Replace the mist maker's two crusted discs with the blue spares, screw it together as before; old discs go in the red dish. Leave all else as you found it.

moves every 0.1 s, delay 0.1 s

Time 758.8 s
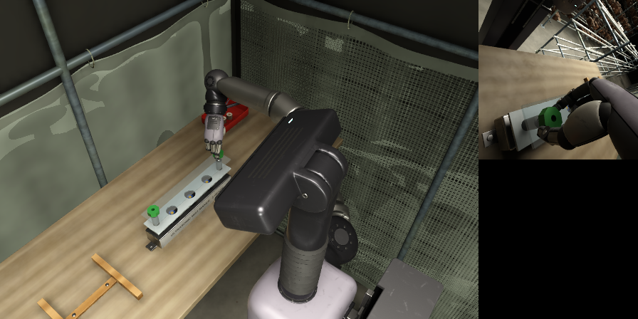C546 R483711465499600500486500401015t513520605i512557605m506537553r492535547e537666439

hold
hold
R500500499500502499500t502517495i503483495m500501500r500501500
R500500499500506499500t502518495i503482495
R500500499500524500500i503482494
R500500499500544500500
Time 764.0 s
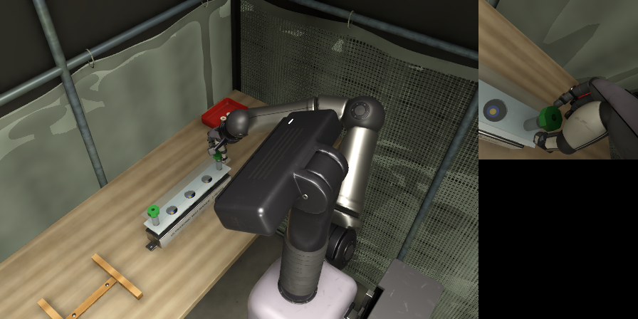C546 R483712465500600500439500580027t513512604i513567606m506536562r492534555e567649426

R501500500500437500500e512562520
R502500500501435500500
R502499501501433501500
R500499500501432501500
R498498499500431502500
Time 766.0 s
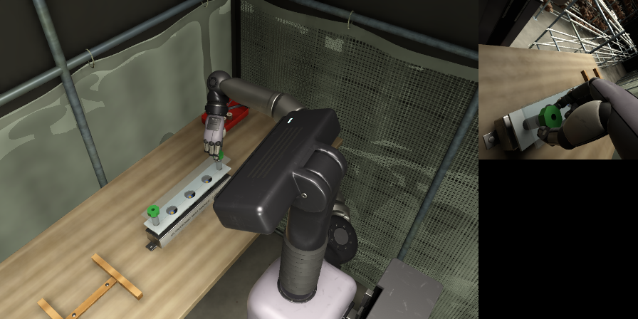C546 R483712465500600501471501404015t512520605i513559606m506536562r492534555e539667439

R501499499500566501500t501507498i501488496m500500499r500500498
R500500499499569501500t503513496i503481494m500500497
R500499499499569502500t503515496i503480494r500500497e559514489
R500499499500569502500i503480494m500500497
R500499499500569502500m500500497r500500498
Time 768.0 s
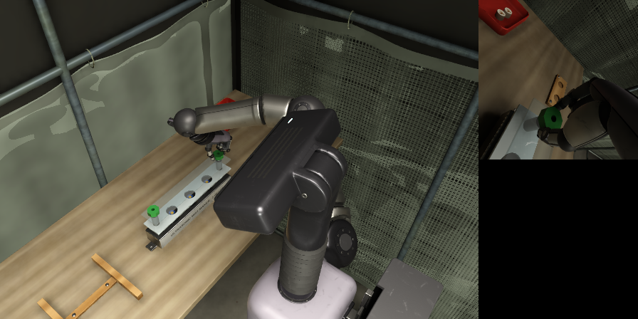C546 R483712466500600499584500554015t512519604i512556605m506537553r492536547e536650431

R500498498501566500500e445497477
R499498498501549501500
hold
hold
R499498498500503500500
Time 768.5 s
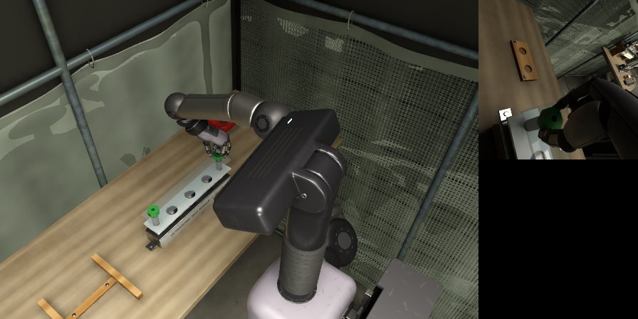C546 R483712465500600500599500486015t511519604i512556605m506537553r492536547e517649424

Rt504517496i503484496
hold
hold
R500499499500499500500t501509498i501490497e497497496
R500499499500494500500t499500500i499499499e496493492
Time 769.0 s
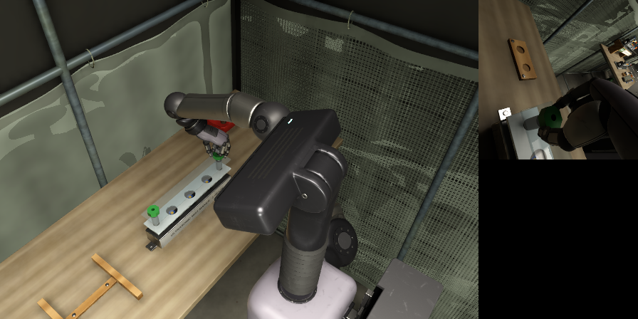C546 R483712465500600500599500485015t512520604i514557606m506537553r492536547e516649424

R500499499501476500500t499498500i499501500
R500499499501456500500t500497500i500502500
R501499499500441500500t499496500i500503500
R501498499500434500500t500493500i500507500m500500502r500499502e534471488
R501499498500432500500m500500505r500499504e544476494
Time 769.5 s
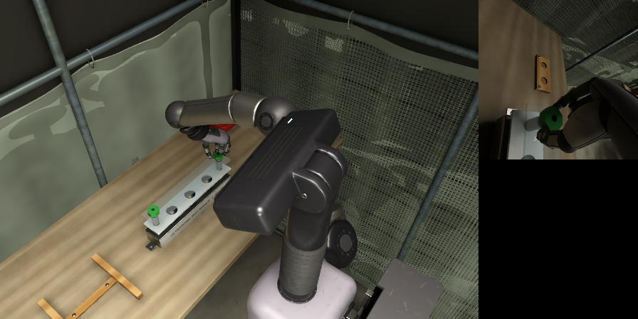C546 R483712466500600500594500533021t511516604i513561606m506537553r492536547e518642419

R500499498500432500500t501497500r500498506e553483500
R499499498500432500500m500500505r500498505
R498499498500431500500m499500505r500499505e562498507
R499499497501431500500
R499499497501431500500e569517513
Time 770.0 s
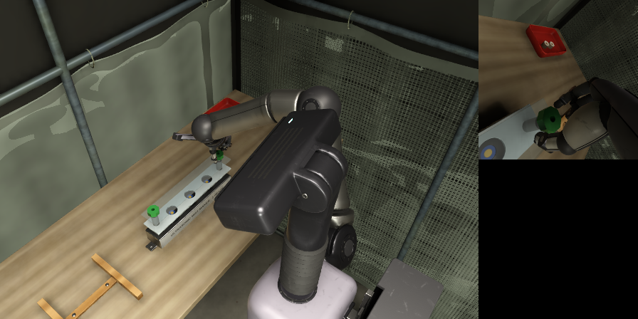C546 R483712466500600499526501597027t512512604i512566606m505537560r492533554e539635418

R499499497501432500500
R499499498500432500500e568547523
R499499499501434500500e563568529
R499500499501436500500e552584532
R499500500501437500500e534584528
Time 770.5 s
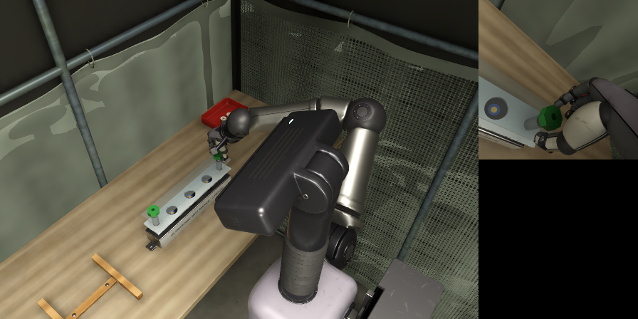C546 R483712465500600499436501577027t512512604i512567606m505537562r492534555e567648425

R500500500501437500500e514565521
R502500501500435500500
R502499501500433501500
R500499500500432501500
R498498499500431502500
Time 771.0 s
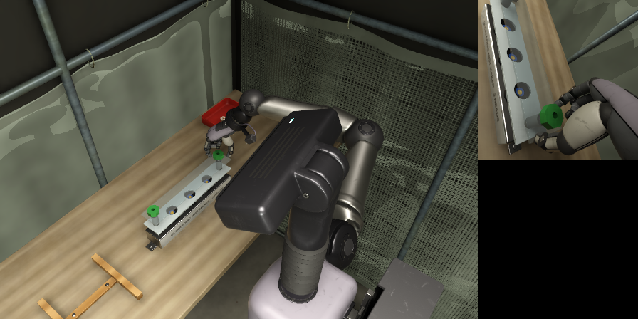C546 R484712466502600499400502497027t512512604i512567606m505537562r492534555e572670434

R497498498500430502500
R497498498500430502500
R498499498500430502500
R498499498499431501500
R499499498499444501500
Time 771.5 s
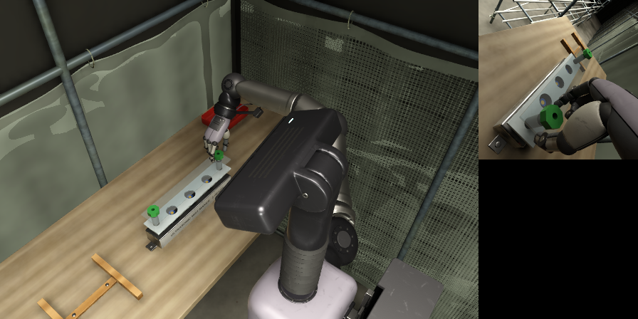C546 R483712466501600501447501415027t512512604i512567606m505537562r492534555e551666439

R499498497499465500500
R500499498
R501499498500495500500
R501499499
hold
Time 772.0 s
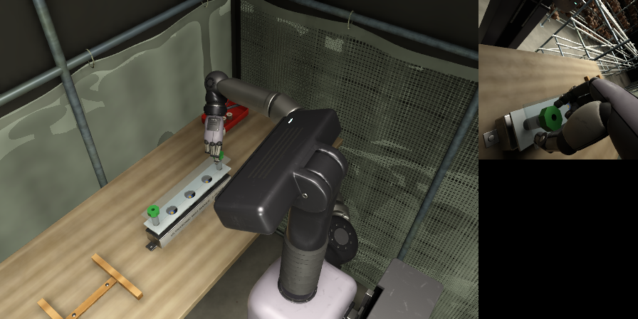C546 R483712465500600500485500401027t512512604i512567606m505537562r492534555e537666439

Rt500505501i500495500
R500499499501502500500t500512501i500488500
R500499499501507500500t500512500i500487500
R500499499501526500500t501512500i501487500e527502502
R501499499500546500500t501503498i501494498
R501499499500560500500t502509497i502488496m500500498r500500498
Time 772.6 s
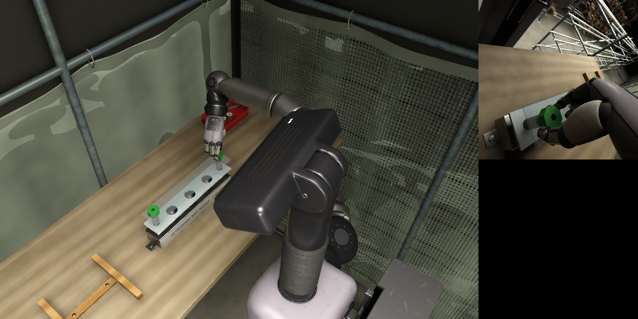C546 R483712465500600501476501403015t512520605i512559607m505537562r492534555e540666439

R501500499499566501500t502516494i502482493m500500497
R500499499500569501500r500500497
R500499499500569501500t502514496m500500497
R500499499500569502500r500500498e551514487
R499499499500568502500m500500497r500500498
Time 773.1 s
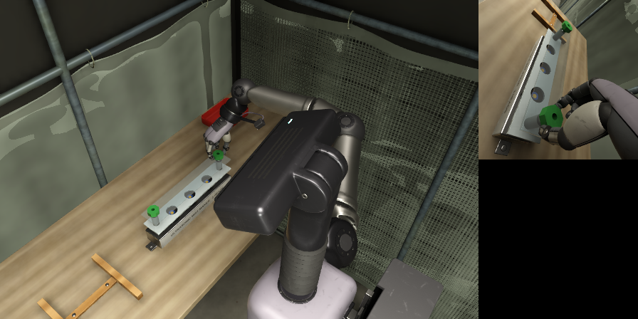C546 R483712465502600501409502459014t512522604i512559605m505537559r492534552e564668437

R499499499500567502500r500500498e530514491
R499499499500565502500e516513496
R499498499501566501500m500500498r500500498e505507500
R500498499501567501500
R500498500501569501500
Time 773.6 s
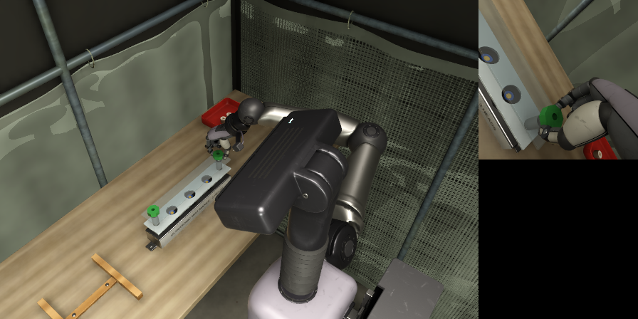C546 R483713465501600499413501549014t512522604i512559605m505537555r492534550e575672433

R500498500502570501500i503482495m500501498r500501499e464462502
R500498500502570500500
R500499499502569500500
R500498500501569500500
R500499499501569500500t501515496r500501499
